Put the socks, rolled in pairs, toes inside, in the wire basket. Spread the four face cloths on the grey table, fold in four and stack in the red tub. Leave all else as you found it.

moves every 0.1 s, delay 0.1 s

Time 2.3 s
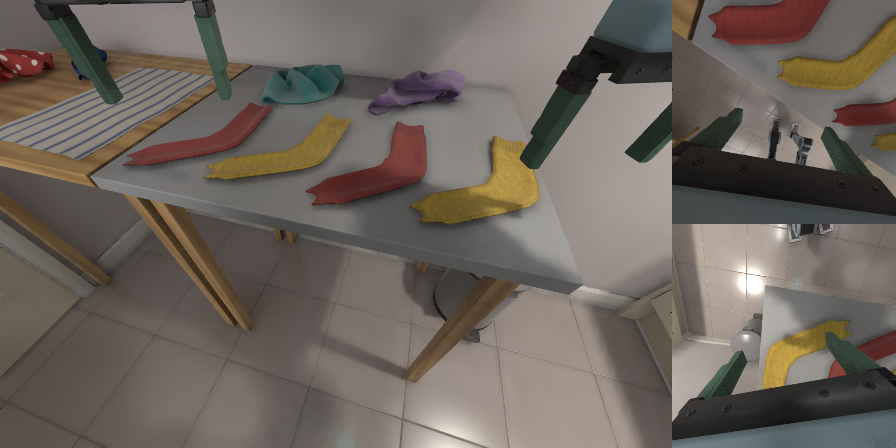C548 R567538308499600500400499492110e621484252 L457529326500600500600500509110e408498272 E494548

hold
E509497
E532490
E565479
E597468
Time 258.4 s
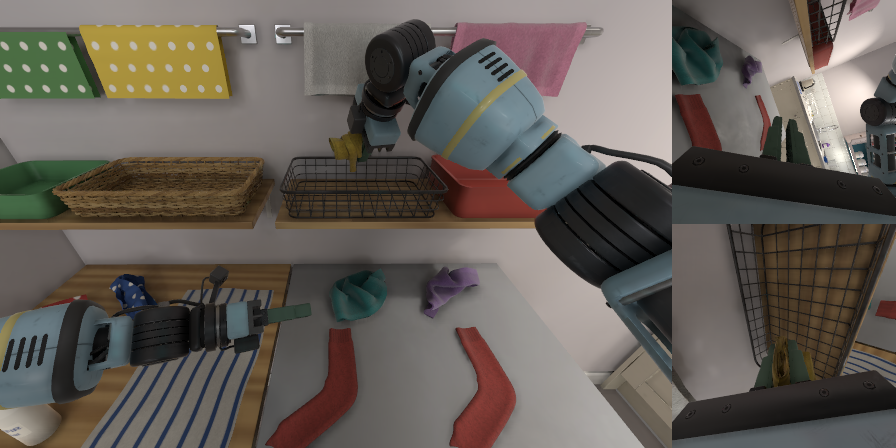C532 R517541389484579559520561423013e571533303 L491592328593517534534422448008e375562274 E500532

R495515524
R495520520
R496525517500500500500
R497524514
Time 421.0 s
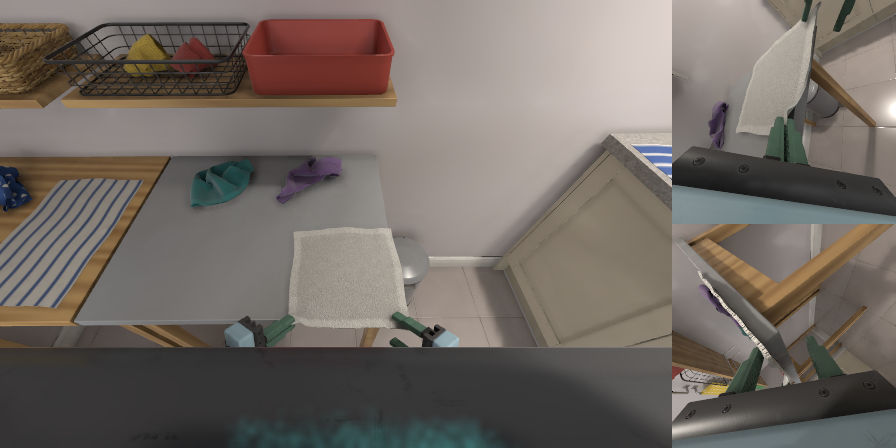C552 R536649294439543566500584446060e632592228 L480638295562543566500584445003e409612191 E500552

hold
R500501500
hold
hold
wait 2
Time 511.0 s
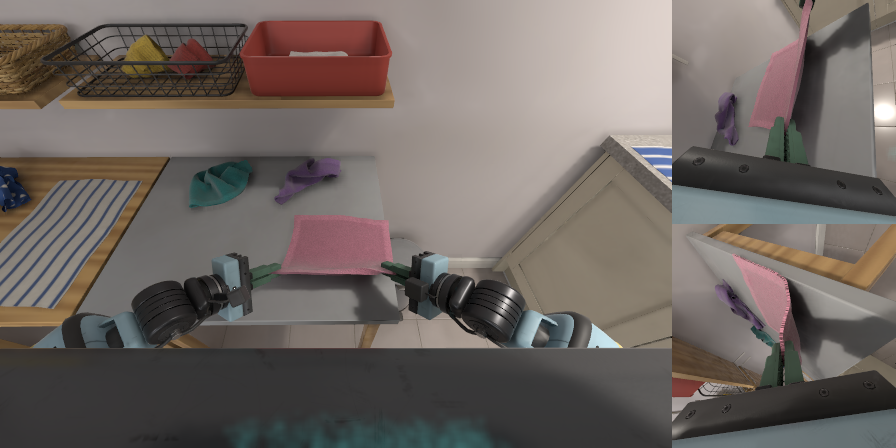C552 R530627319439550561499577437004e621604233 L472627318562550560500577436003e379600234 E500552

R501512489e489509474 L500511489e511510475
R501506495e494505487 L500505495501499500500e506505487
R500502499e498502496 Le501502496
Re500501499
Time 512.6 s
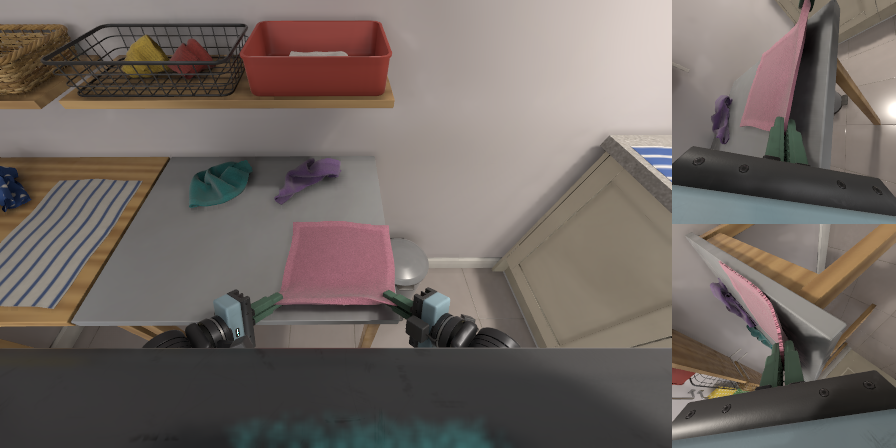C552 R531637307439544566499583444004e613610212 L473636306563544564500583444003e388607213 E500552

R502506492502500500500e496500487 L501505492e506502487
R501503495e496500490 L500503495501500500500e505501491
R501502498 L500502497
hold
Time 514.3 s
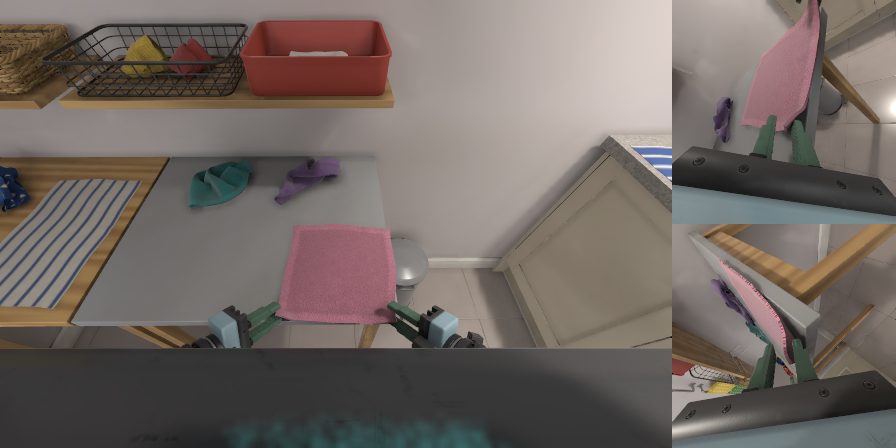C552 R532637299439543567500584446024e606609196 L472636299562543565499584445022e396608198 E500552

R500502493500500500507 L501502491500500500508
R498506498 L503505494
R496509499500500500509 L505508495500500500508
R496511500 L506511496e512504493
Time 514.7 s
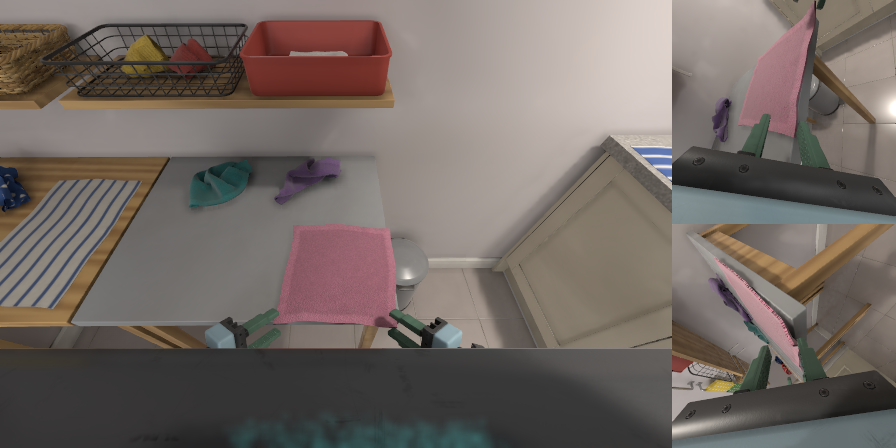C552 R532638294439543566500584446037e604608191 L473637294562543565499584445038e398607193 E500552

R496512500500500500507 L506512497500500500507e513504494
R498511501 L504511500
R499509503500500500506 L502509502500500500506
R499509506 L500508506
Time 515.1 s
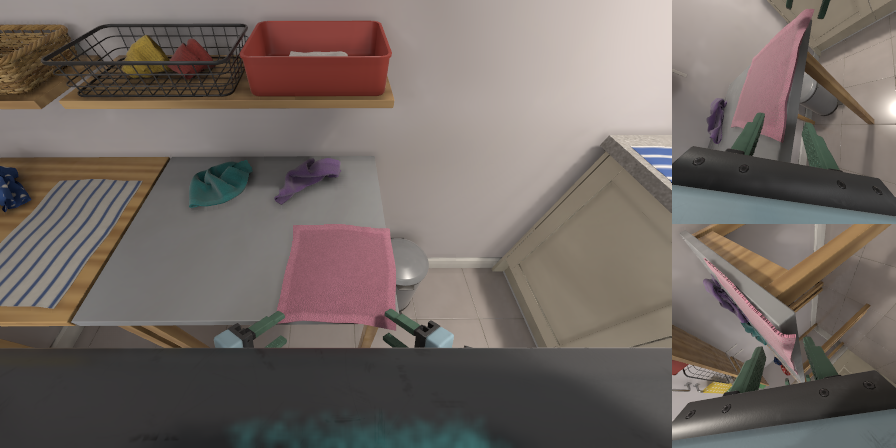C552 R530643295439542567500584446053e603609192 L475642293562543566499584446053e402608191 E500552

R500507510500500500507 L499507510500500500507
R500505510 L500506511
R500504508 L500504509
R500502504
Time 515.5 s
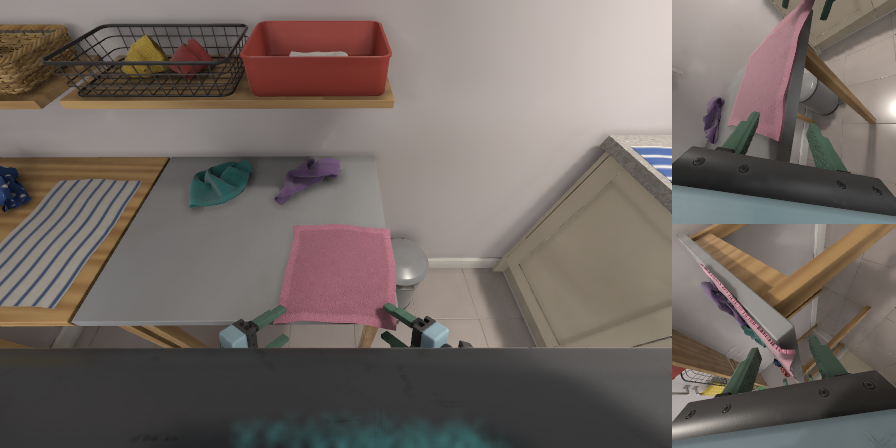C552 R530646298439543567500584446067e603611196 L475645297562543566499584446066e402610195 E500552

hold
hold
R500500500
hold
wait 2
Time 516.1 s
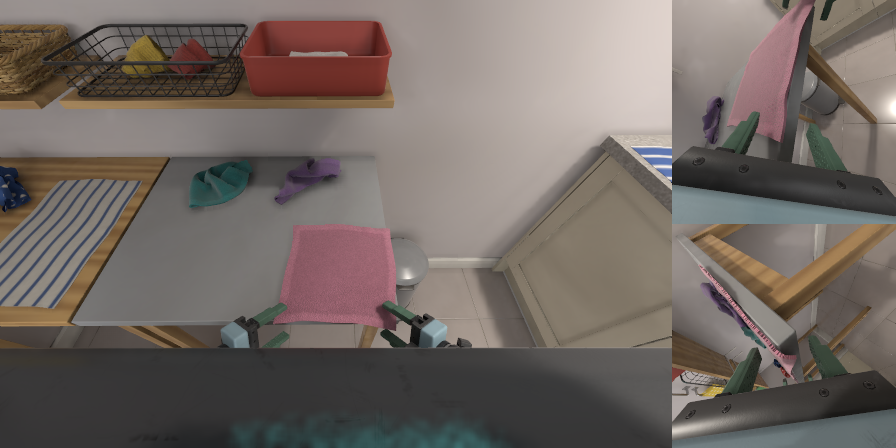C552 R530646299439543567500584446067e603611197 L475645298562543566499584445066e403611196 E500552

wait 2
R500499499500500500492
R500498499500500500486
R500496499 L500501500
R499495498500501500493 L500501499500500500497
R499495497
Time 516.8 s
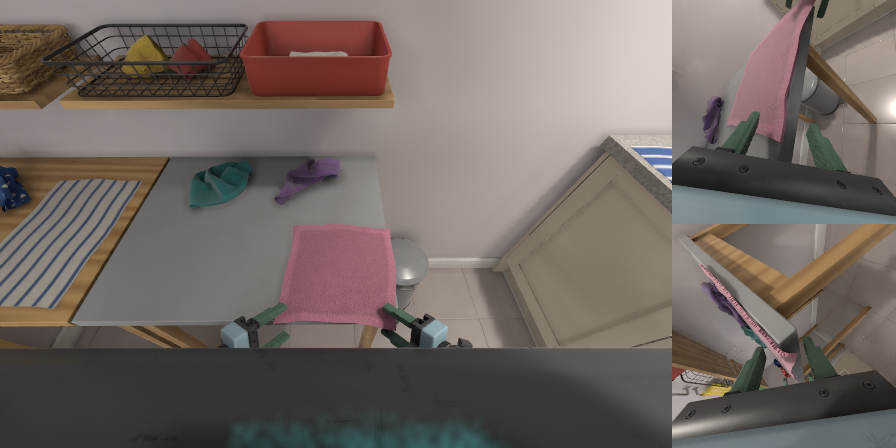C552 R530646299439543567500584446053e602611196 L475645298562543566499584445066e403611196 E500552

R500495497500500500492 L499501499
R500495497 L499501499
R500496496500500500493 L500501498
R500497496
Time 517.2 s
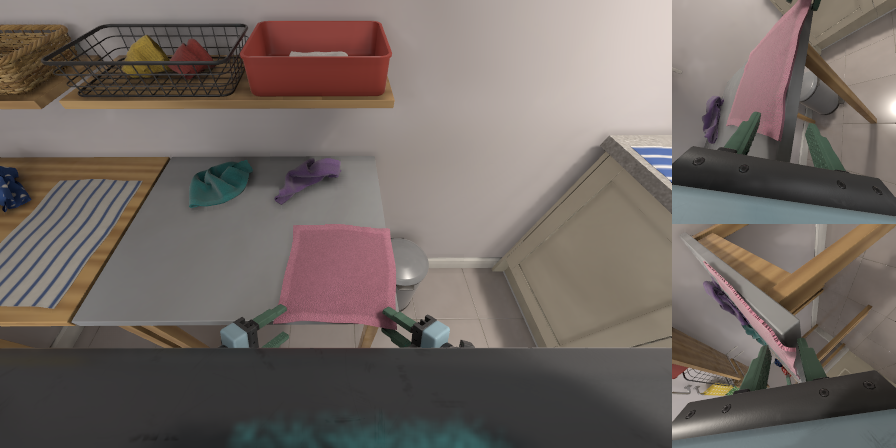C552 R530643298439543567499584446037e601611194 L475646297562543566499584445063e402610195 E500552

R500497496500500500493 L499501498
R500497497
R500497498500500500492 L500501499500500500497
R500498499 L500501499500500499497
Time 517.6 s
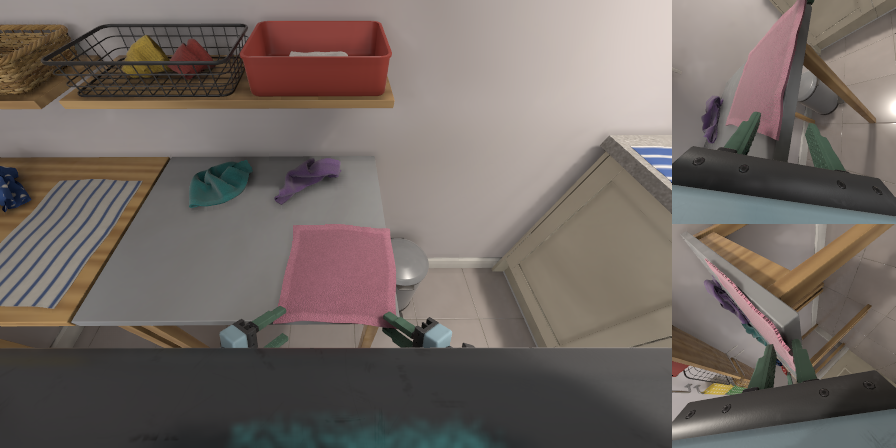C552 R530642296439543567499584446023e601610192 L475646296562543566499584445063e402610195 E500552

hold
R500499500 L500500499
L500500499
R500500500500500500494
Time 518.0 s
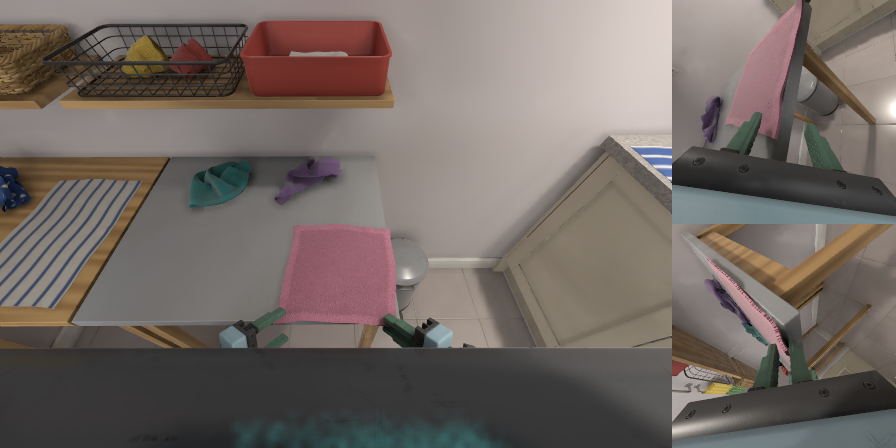C552 R530641296439543567499584446015e601610192 L475646296562543566500584445060e401610195 E500552

R500500500
R500500500500500500497
hold
R500500500500500500505
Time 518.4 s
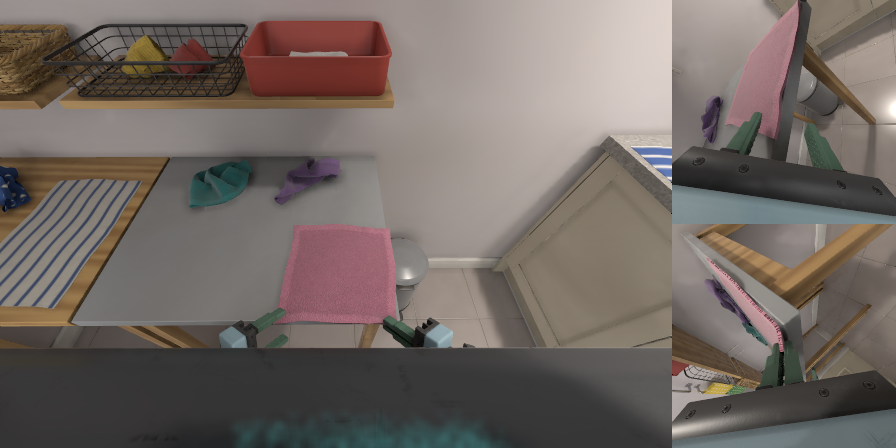C552 R530641296439543567499584446004e601610191 L475646296562543566500584446060e401610195 E500552

hold
hold
hold
R500500500500500500495
L500500499
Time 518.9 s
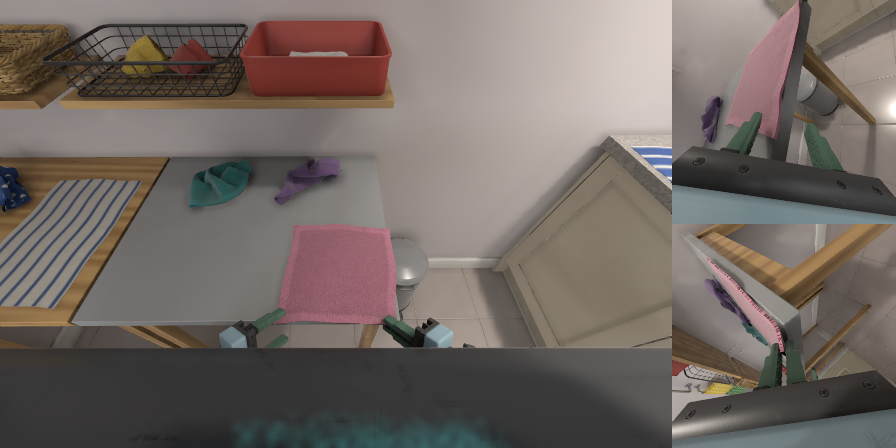C552 R530641296439543567499584446008e601610191 L475646296562543566500584445060e401610195 E500552

hold
hold
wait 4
L500501500
hold
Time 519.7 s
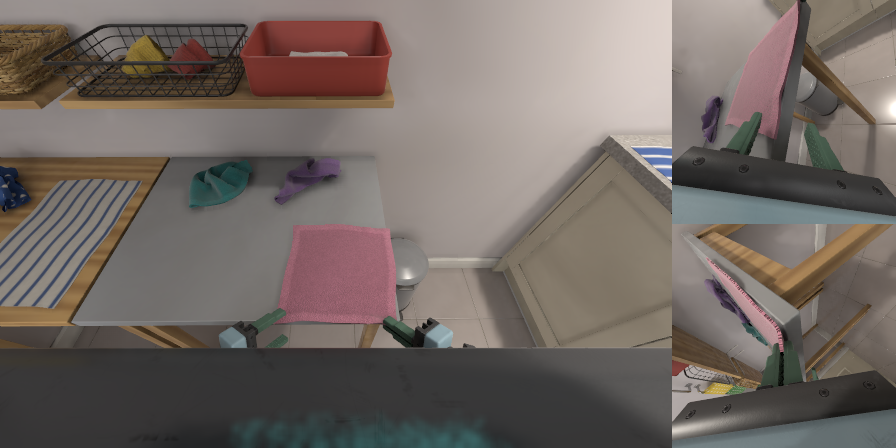C552 R530641296439543567499584446003e601610192 L475646296562543566500584446060e401609194 E500552

L500502500
L500503500
L500503501
L499503501
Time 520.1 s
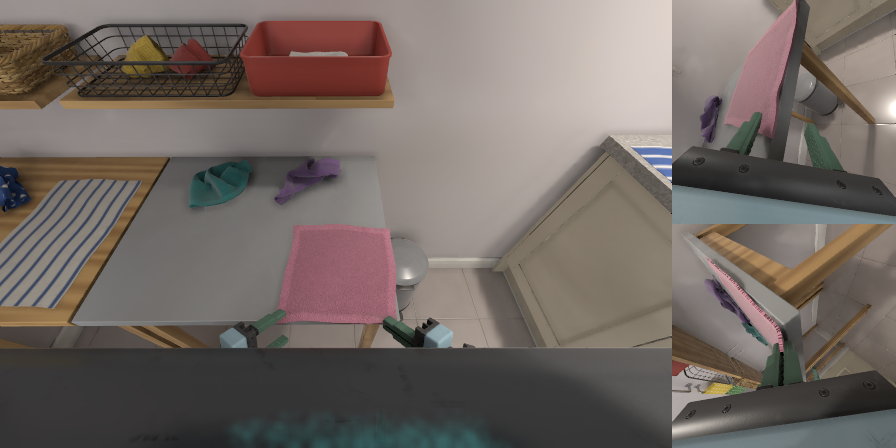C552 R530641296439543567499584446003e601610191 L475648296562543565500584445060e401610195 E500552

L499504500500499501500
L500505500
L500504500
L500504500
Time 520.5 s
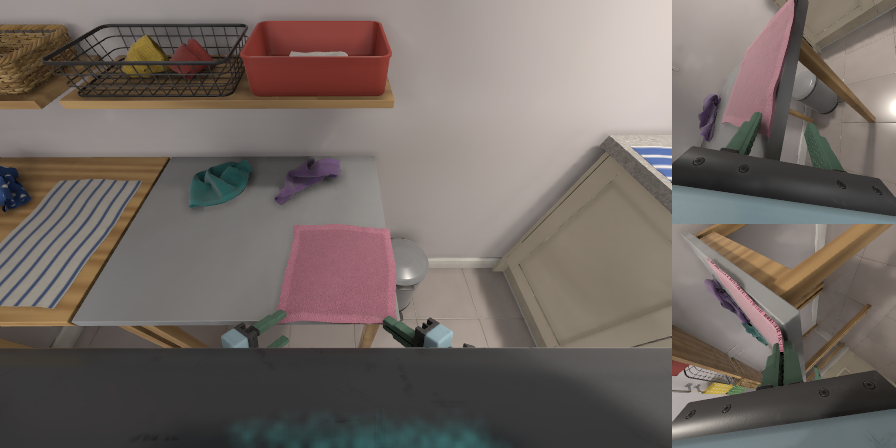C552 R530641296439543567499584446003e601610192 L474649296561543566500584446061e402610194 E500552

L500504500
L500500500
hold
hold
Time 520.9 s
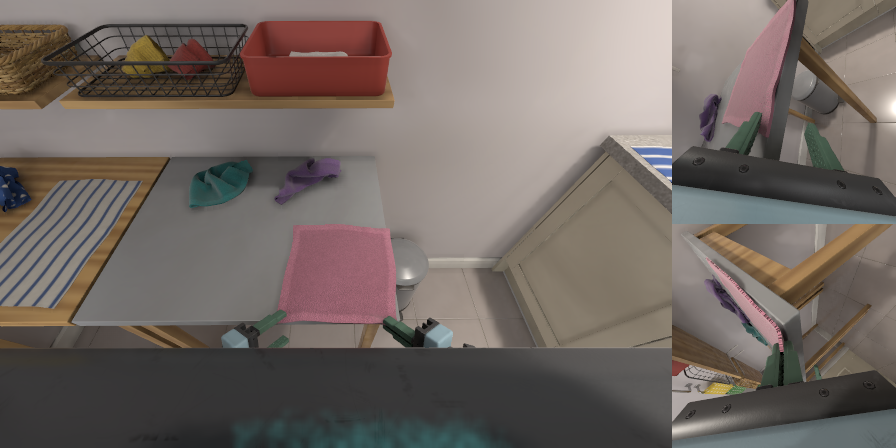C552 R530641296439543567499584446003e601610192 L474649296561543566500584446061e402610195 E500552

L500500500500500500500
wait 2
L499501498
L499501497
L500500495
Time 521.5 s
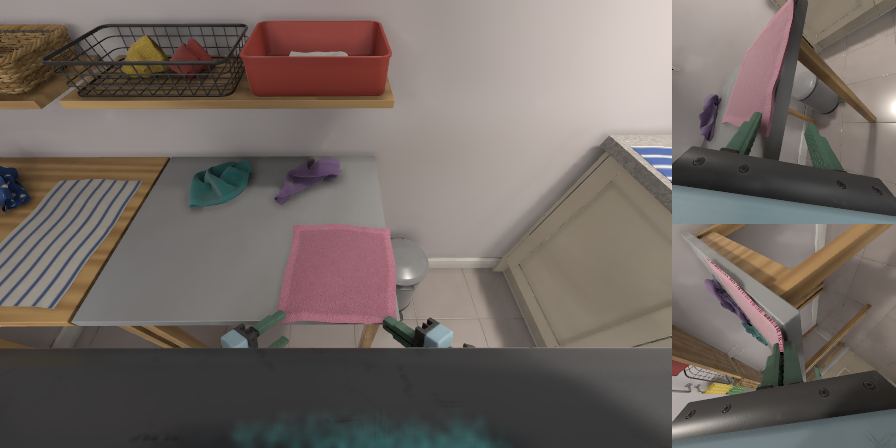C552 R530641296439543567499584446003e601610191 L474649295561543566500584446061e402610194 E500552

L500500493499501500500
L500501493
L500501494
L500500495
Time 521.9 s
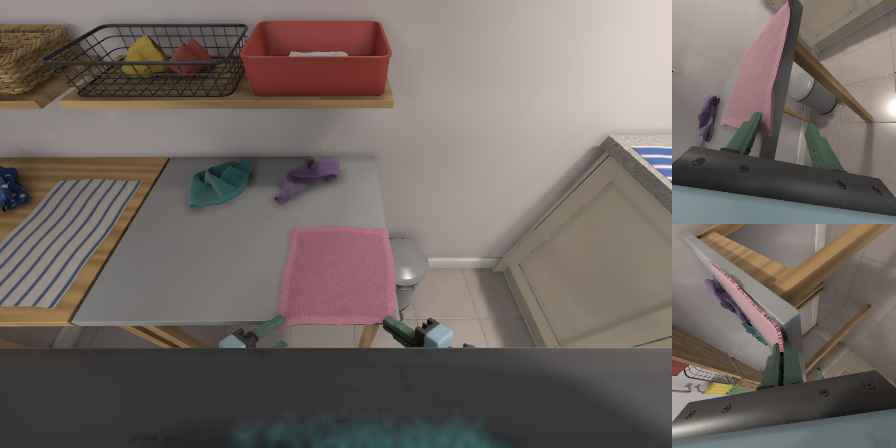C552 R530641296439543567499584446003e601610192 L474649293562543566499584446061e401608193 E500552

L500501496
L500501498
hold
hold
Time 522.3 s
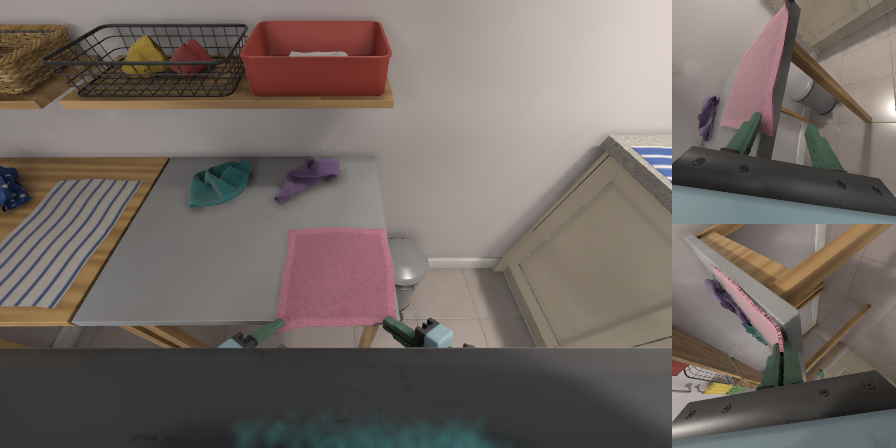C552 R530641296439543567499584446003e601610192 L474649291562543566499584446061e401608191 E500552

L499498502500500500495
L499496504500500500491
L500493507
L500491510499500499495
L500490510
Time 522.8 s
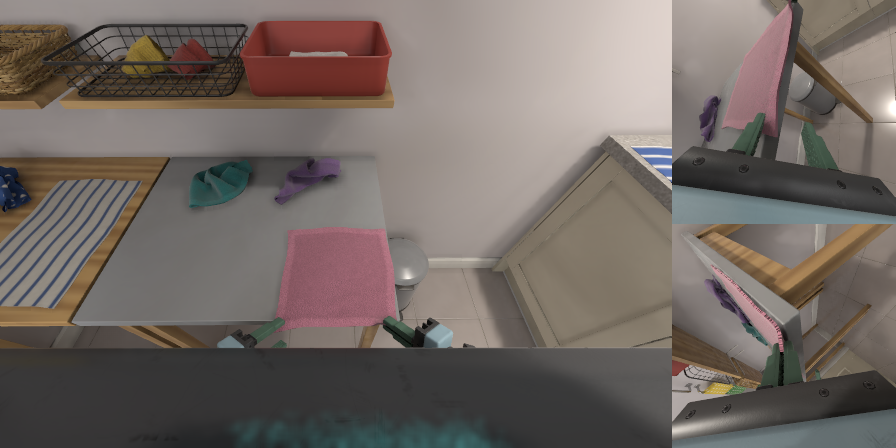C552 R530641296439543567499584446003e601610192 L474648293562543566499584446052e401608192 E500552

L499491508500500500494
L499492505
L500494502500500500493
L500495498
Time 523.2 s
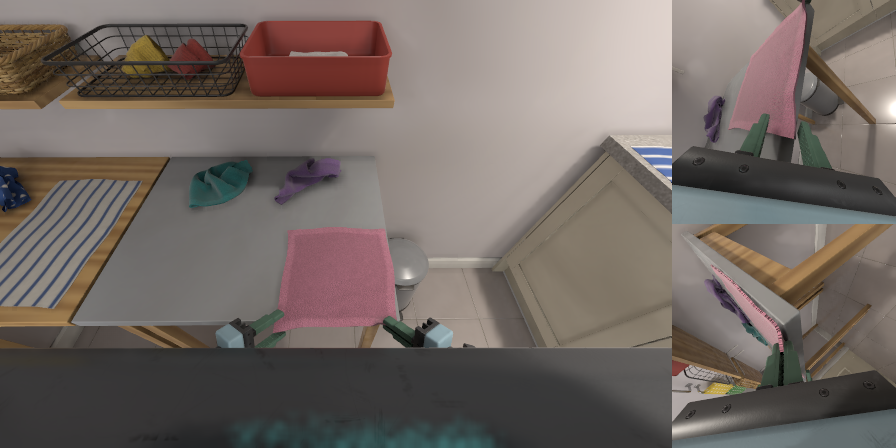C552 R530641296439543567499584446003e601610191 L474644296562543565500584445041e402610194 E500552

L500496496500500500492
L500497496
L500498497500500500492
L500498498e499498498
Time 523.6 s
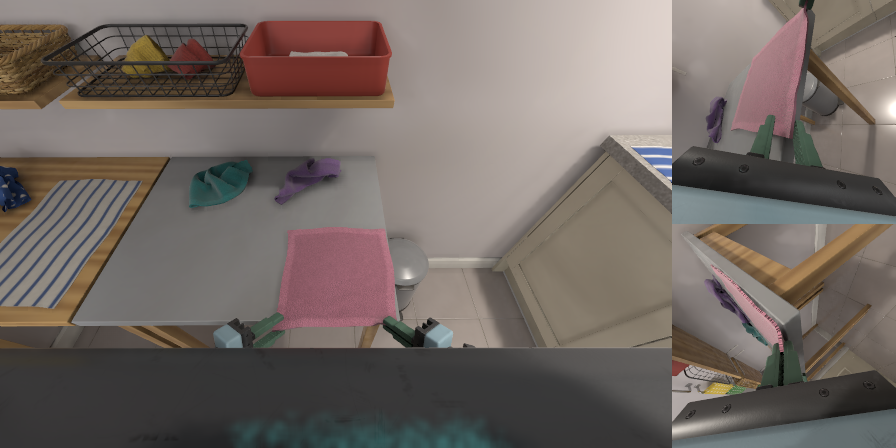C552 R530641296439543567499584446003e601610192 L474642295562543565500584445026e402609192 E500552

L500497499e499499499
L500498499e499499499
Le500500499
hold
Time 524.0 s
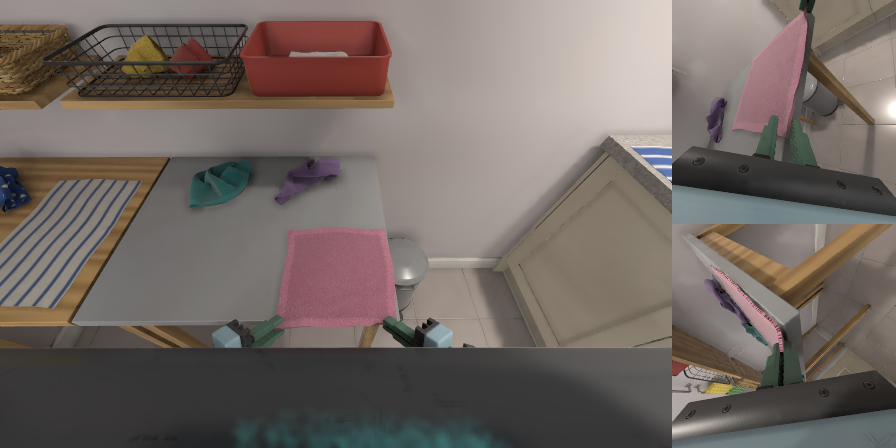C552 R530641296439543567499584446003e601610192 L474641294562543565500583445018e402609192 E500552

L500500500500500500492
hold
hold
hold
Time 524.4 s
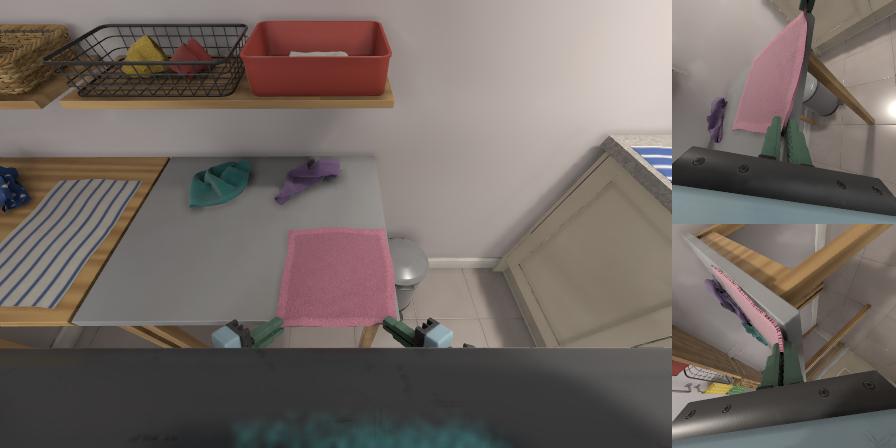C552 R530641296439543567499584446003e601610191 L474641294562543565500584445010e402609192 E500552

L500500500500500500490
hold
hold
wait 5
R500498502498500500500 L500498502498500500500
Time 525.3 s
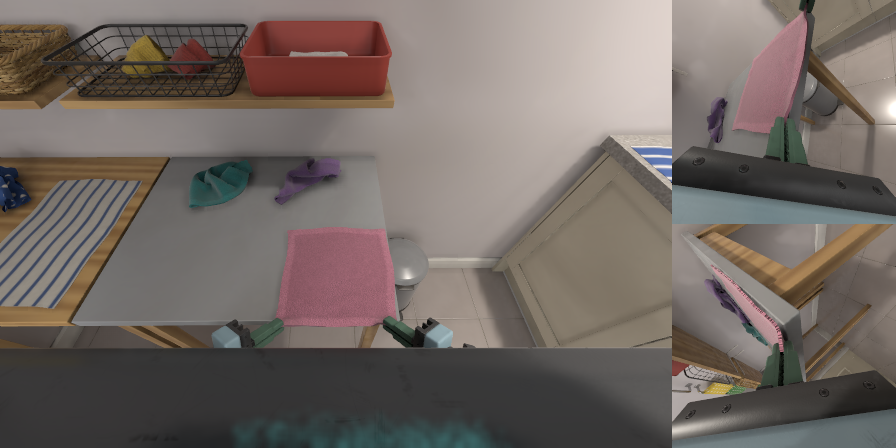C552 R530641296439543567499584446003e601610192 L474641294562543565500584445003e402608192 E500552

R500495504496500500500 L500495504496500500500
R500492508494500500500 L500491508494500500500
R500490511491500500500 L501488510491499500500e507510514
R501488514489500500500 L501485514489500500500e507513522
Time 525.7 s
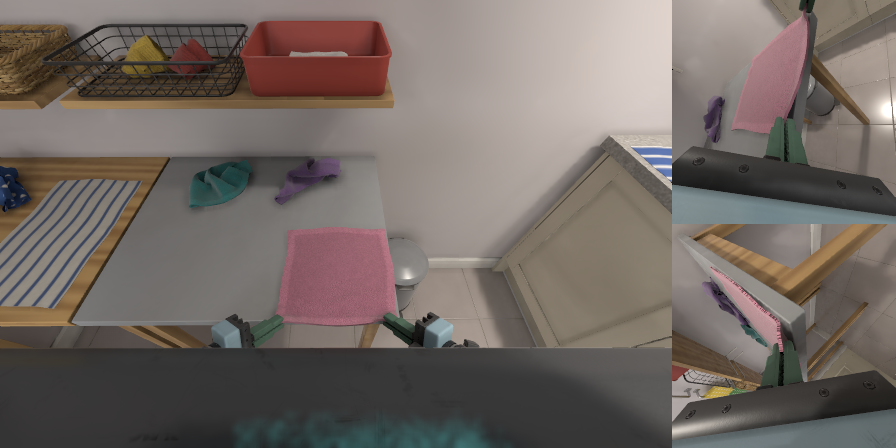C552 R530639297439546565499581441003e599612193 L474639296562546563500581441003e404610193 E500552

R501486515488500500500 L500485515487500500500e506514529
R500486515487499500500 L500485515487500500500
R500487515487499500500 L500485515487500500500
R500488515487500500500 L500486514488500500500
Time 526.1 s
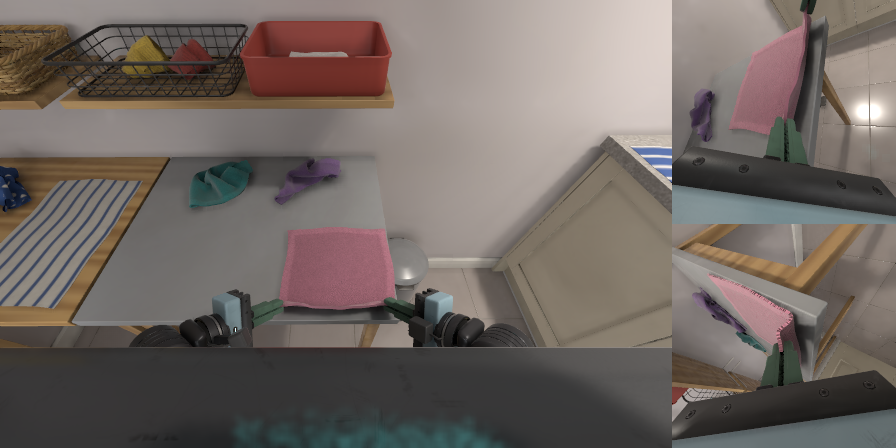C552 R530633304439557555499569428003e597617205 L474632303562557554500569427003e406616205 E500552

R500489514488500500500 L500488513489500501500
R500489513488500500500 L501489513488500500500
R500489513488500500500 L501489514488501500500
R500489514488500500500e500500539 L500489514488501500500
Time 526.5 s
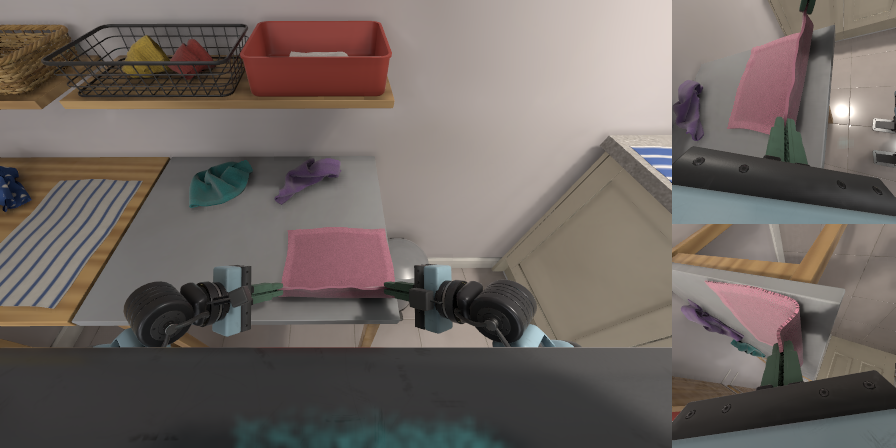C552 R530628310439566543499555416003e595620221 L474626309561566543500554416003e408620222 E500552

R500489515488500500500 L500489514488500500500
R500489515488500500500 L501489515488500500500
R500490515488500500500 L501490515487500500500
R500493515488500500500 L500493515487500500500
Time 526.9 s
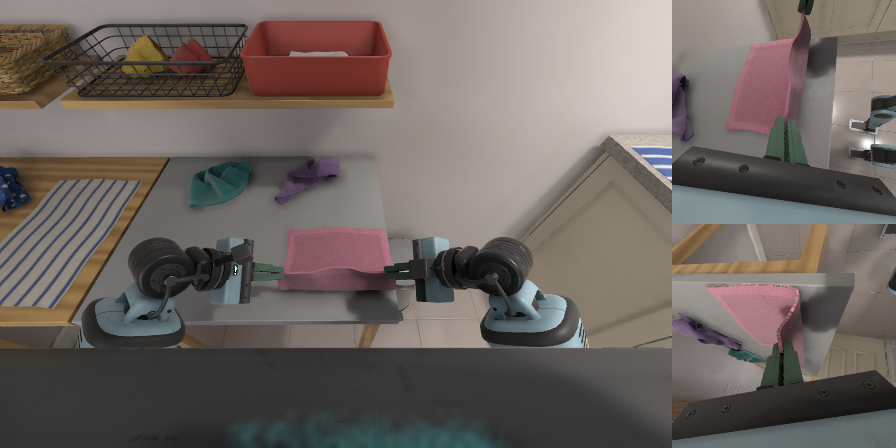C552 R530623316439573531499538408003e594620239 L474621315561573530499538408003e410620239 E500552

R500495515487500500500 L500496516488500500500
R500498516488500500500 L500498516489500500500
R500500517488499500500 L500500516488500500500
R500502518488500500500 L501502517488500499500e500489527
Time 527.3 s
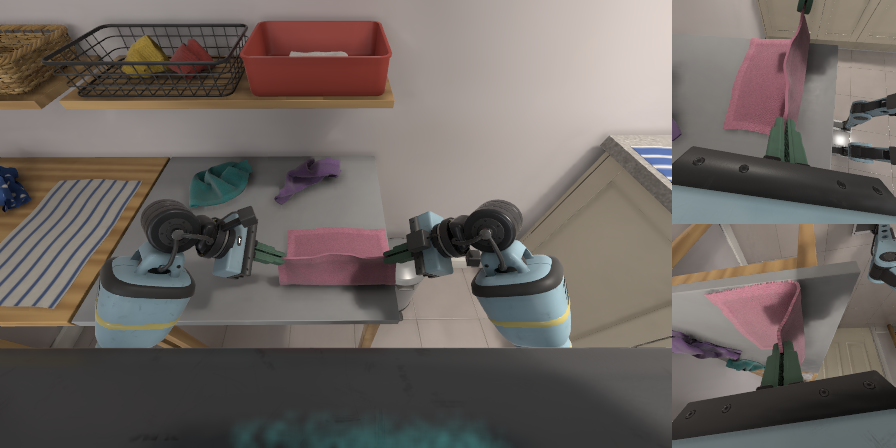C552 R531620323439577517499520402003e591617253 L474619322561577515499520402003e413617254 E500552

R500503519489500500500 L501502519489500499500e495485528
R500504519489500500500e498487526 L499503519489500500500e499486526
R500505519489500500500e503483527 L500505519489500500500e501485526
R501506520489500500500e500484525 L501506520489500500500e499483526
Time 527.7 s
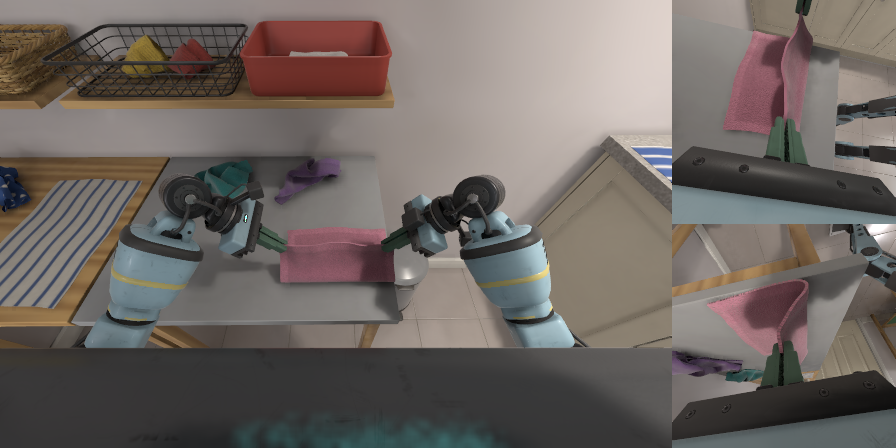C552 R531621331438579502500502400003e589612265 L475620330562579501499502400003e413611266 E500552

R500506520489500500500e497483525 L500506520489499500500
R500509520489500500500e497481526 L500509521488499500500
R501512521488500500500e492482525 L501512521488500500500
R501516521488500500500 L500515520489500500500
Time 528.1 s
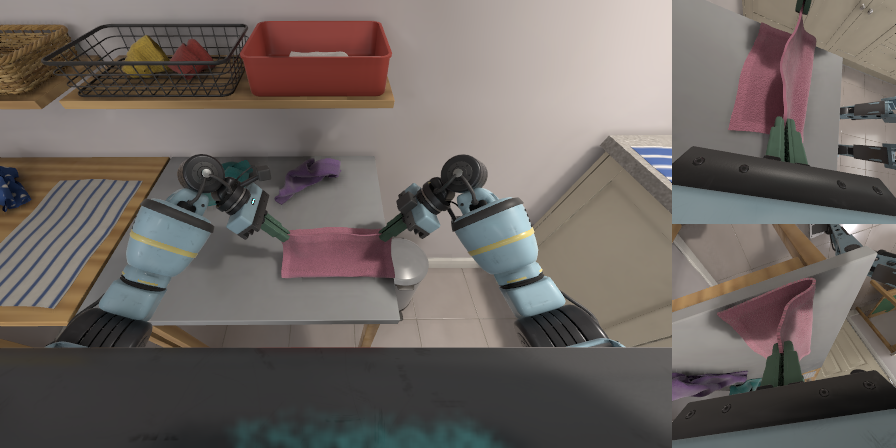C552 R531625341438578488500485401003e589604277 L475623339562578488500484401003e416604277 E500552

R500519520490500499500 L500518519490500500500
R500519517493500499500 L500519517493500501500
R501518514 L500518515497500501500
R501515511 L500515511
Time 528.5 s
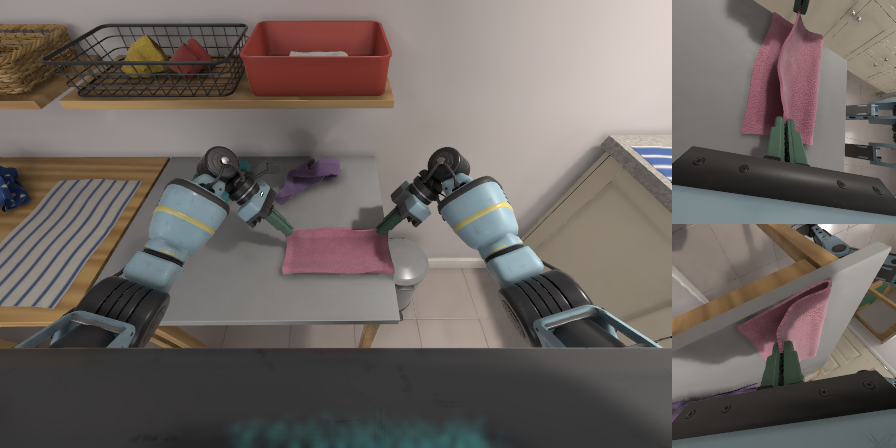C552 R531632349438575476500470405003e582596287 L475631347561575476499470405003e422598286 E500552

R500513508 L500512507
R500507504 L500507504
hold
hold
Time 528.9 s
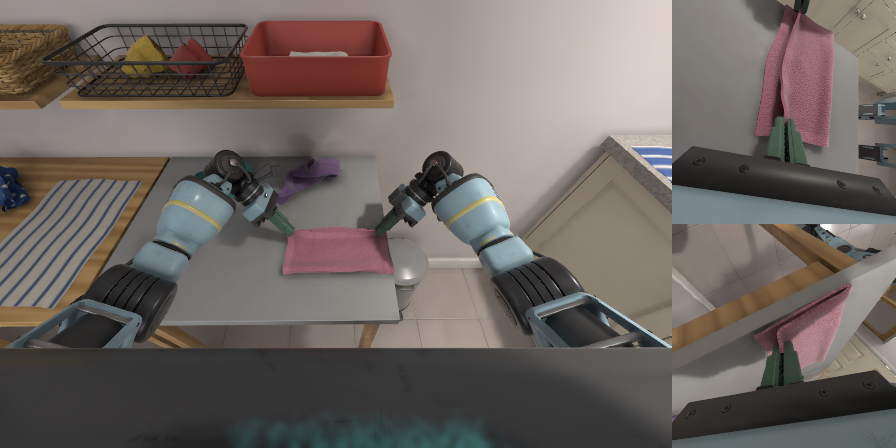C552 R531637353438575476500470405003e579594290 L475636351561575476499469405003e425596289 E500552

R500500499499500500500
L500500500499500500500
R500500500
hold
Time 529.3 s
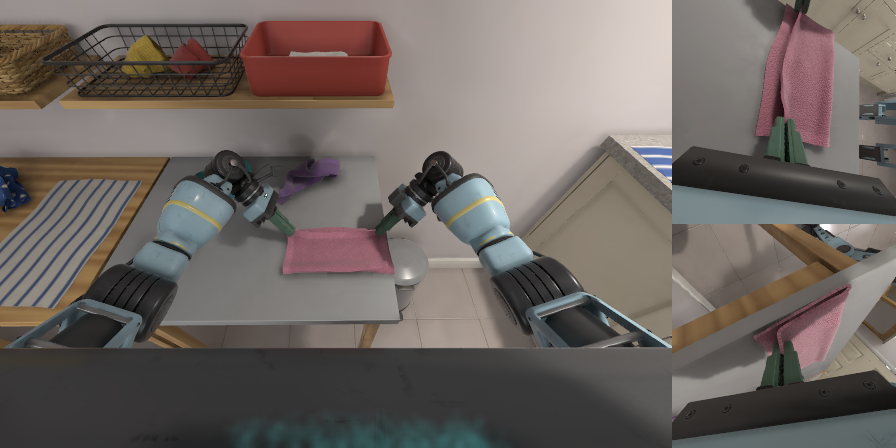C552 R531637353438575476500469405003e579594290 L475636351561575475500469405003e425595289 E500552

L500500500
R500500501 L500501501
R500501501 L500502502
R500502502 L500503504
R500502503 L500503505
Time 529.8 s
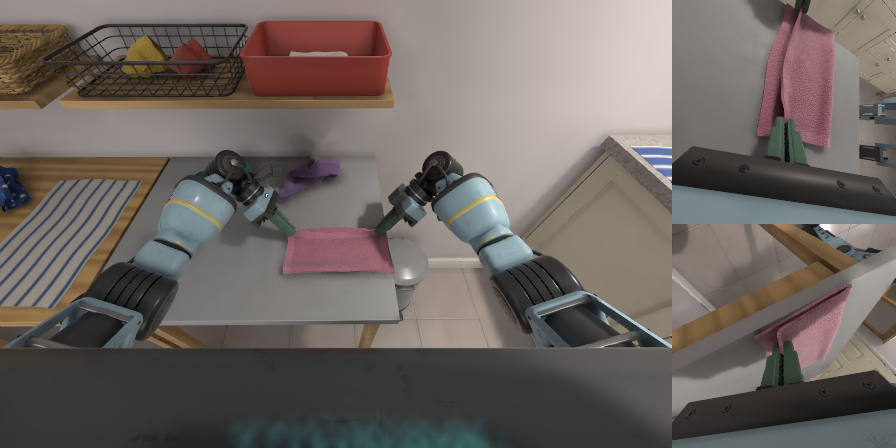C552 R532637353438575476500469405003e579593290 L475636352561575475499469405003e426595290 E500552

R500501502500501500500 L500503504
R500502501 L500503502
L500501501
hold
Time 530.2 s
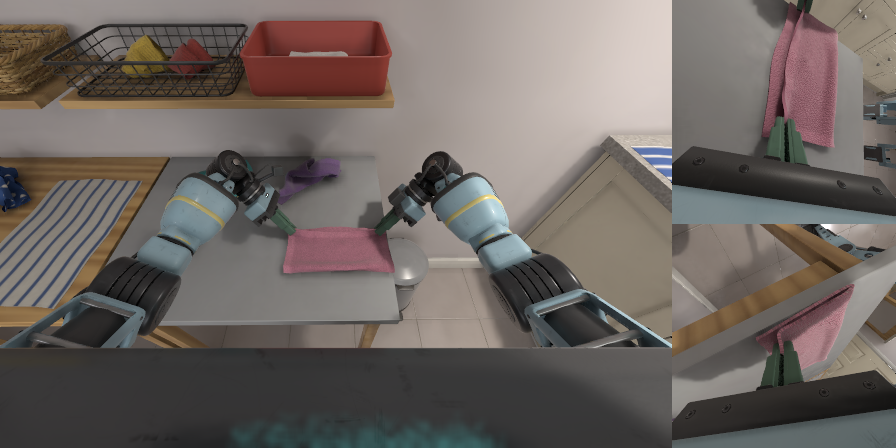C552 R532638354438575476499469405003e578593291 L475638353561575475499469405003e427594291 E500552

hold
hold
R500500500500500500510 L500500501500500499510
R500499501
R500499502 L500499502
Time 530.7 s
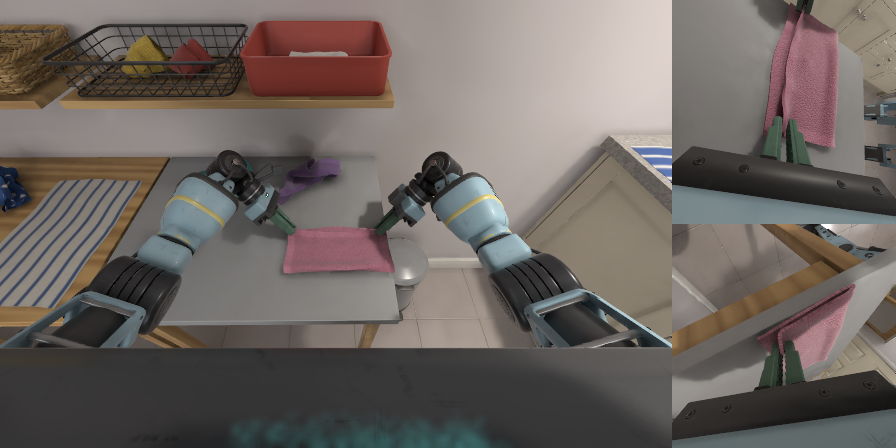C552 R532638354438575477499469405012e578593291 L475638354562575475499469405013e427593291 E500552

R499499503500499500505 L500499503500500500505
R499499503 L500499503
R500498503500500500505 L500499503500500500505
R500498503 L500499504
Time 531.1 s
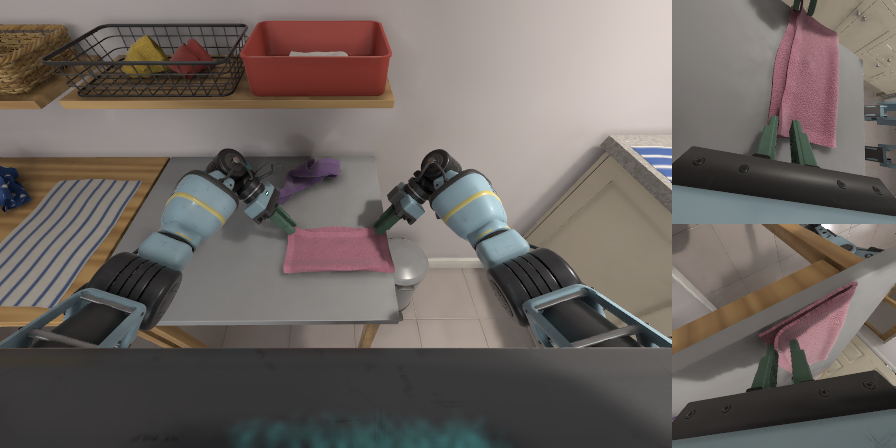C552 R531638355438575476500469405023e577591292 L475637355562575475499469405022e427592292 E500552

R500498504 L500498504500500500503
R500498504 L500497504
R501496505500499500504 L499497504
R502494505 L498496505
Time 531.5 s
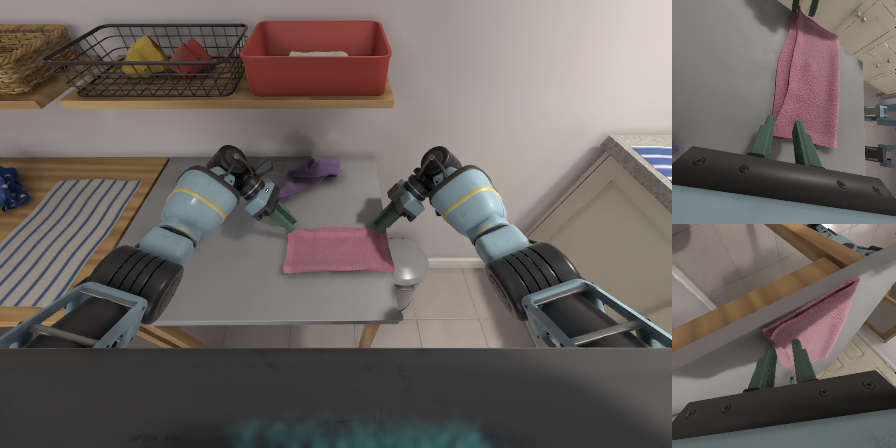C552 R531637357438575476500469405027e576589293 L475636357562575475499469405026e428590294 E500552

R503493505 L497493505500500500504
R504492504 L497492505
R505491504500500499505 L496491504
R506492502501500500500 L495490502502500500500
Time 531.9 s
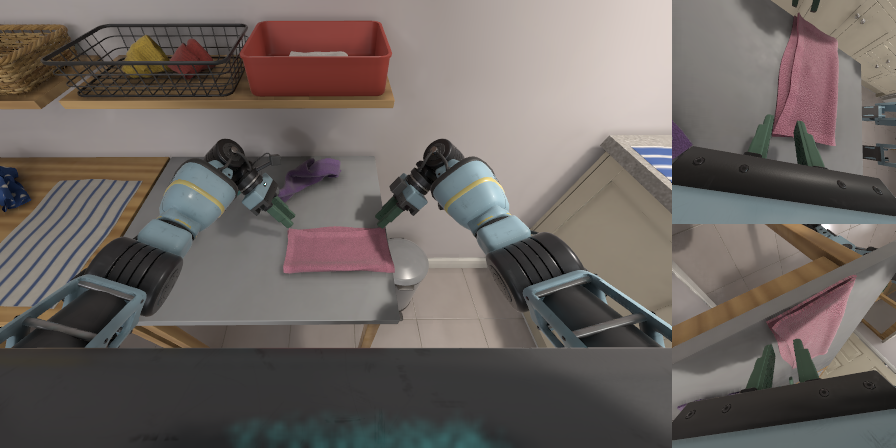C552 R533633359438575476500469405032e576586296 L474633359562574475499469405030e429587296 E500552

R508492500504499500503 L493489500504500500500
R511491498509496500500 L490487498507500500500
R513490497513494501500 L488484498510500500500
R514490496516493501500 L487484497513500500500
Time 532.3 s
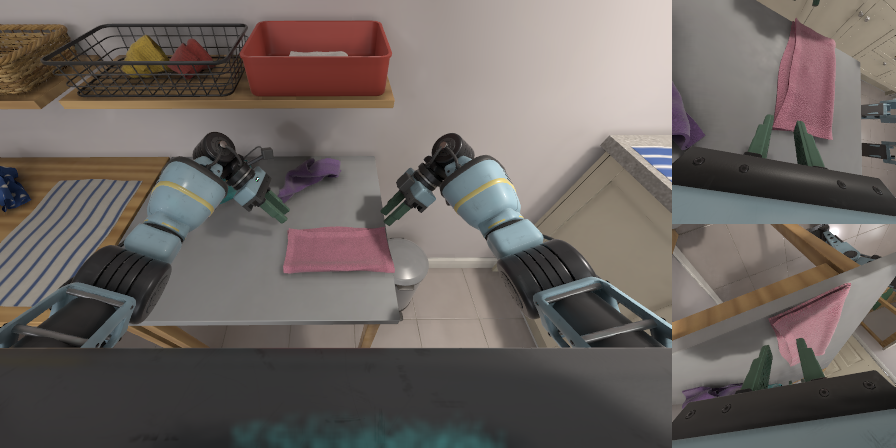C552 R537629359439577481504479402035e580588294 L470628359562576482499477403030e424589294 E500552

R513491496516493501505 L488486497513500500500
R510493496513494501500 L491489497510500500500
R507496497509496501500 L493492498507500500500
R503499499504498501500 L497497500504500500500
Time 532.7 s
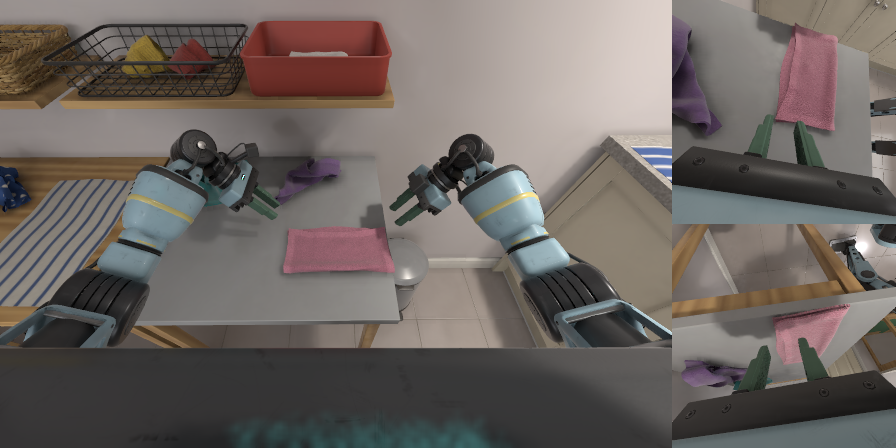C552 R542626357440580492514500401040e590593287 L466622357562579495499494400030e415594287 E500552

L499499501
L500500500
hold
hold
R501500500501500500500
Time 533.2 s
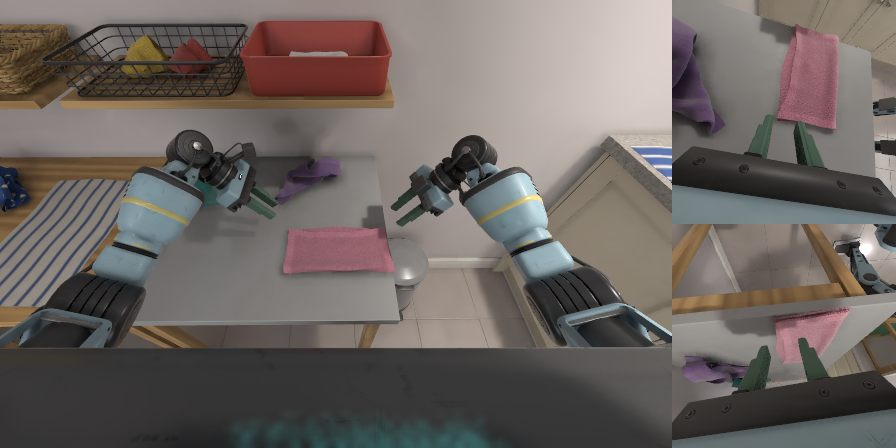C552 R542626357440579493515502401040e591594286 L465621357562579497499497400030e414595286 E500552

R502500500502499500504
R503501499504498500500
R504502498506497500500
R505503497508497501500e505509490
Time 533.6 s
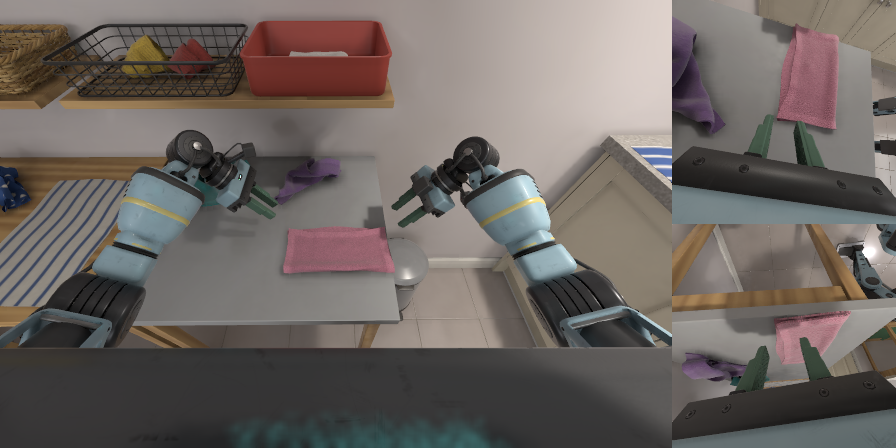C552 R543626356440580495517507402044e592595285 L465621357562579497499497400030e414595286 E500552

R506503497509496501503
R506504496510496501500
R507503496512495501500
R507504496513494500500
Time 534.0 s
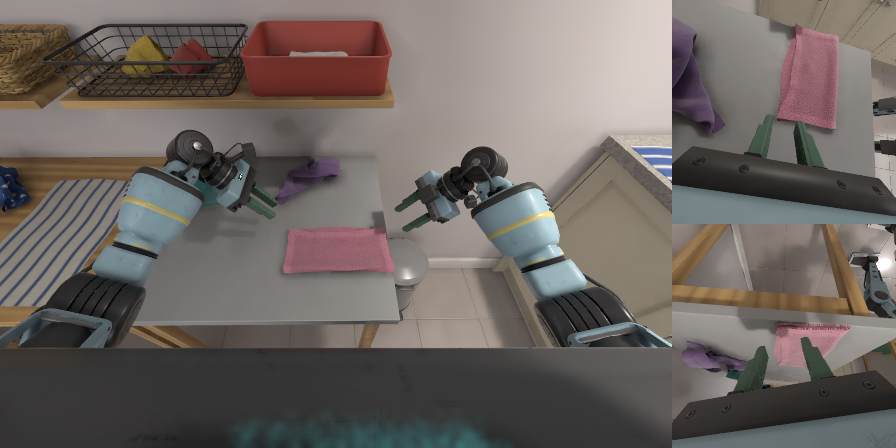C552 R546628355439579503522522405047e595598280 L465621357562579497499497400030e414595286 E500552

R507504496513494501503
R507504495514494501500
R507504495514494501500
R506504495514494501500
